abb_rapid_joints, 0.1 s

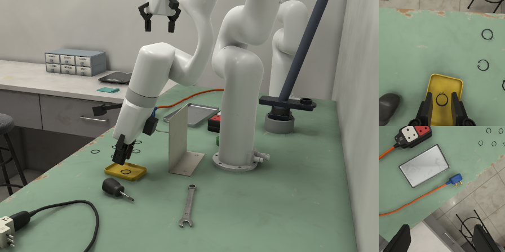R joints 31 7 6 96 5 76 -112, 467 -3 313, -3 11 -99, 54 84 7, 89. L joints -41 -15 7 170 51 12 -74, 302 523 60, 32 5 -95, 15 -99 -1, 29. Camera -200 1304 468, 36 -87 -34, -92 -39 3
T_ROB_R: MoveAbsJ [31.0,6.6,5.6,95.7,5.5,75.6,-112.1], vmax, fine, tool0;
T_ROB_R: g_MoveTo 89.0;
T_ROB_L: MoveAbsJ [-41.2,-15.5,7.4,170.4,51.4,12.2,-74.3], vmax, fine, tool0;
T_ROB_L: g_MoveTo 29.2;

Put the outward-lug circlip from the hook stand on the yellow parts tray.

T_ROB_L: MoveAbsJ [-50.6,-26.7,13.4,169.5,37.9,24.5,-62.2], vmax, fine, tool0;
T_ROB_L: g_MoveTo 69.2;
